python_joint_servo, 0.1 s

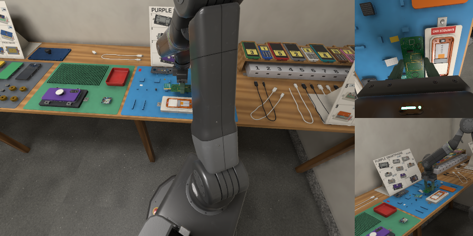R joints -49 34 93 -2 54 115, 413 303 52, 2 -3 -100, -90 -43 -1, 51. Torso joints 368. Base. Camera -106 38 598, 51 29 -81, 50 -87 0
arm.servo_j([-0.863, 0.598, 1.617, -0.039, 0.935, 2.013])
arm.gripper.move(0.051)
torso.move(0.368)
base.move(0.000, 0.000, 0.000)

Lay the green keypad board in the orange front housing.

arm.servo_j([-0.913, 0.530, 1.746, -0.015, 0.867, 2.050])
arm.gripper.move(0.050)
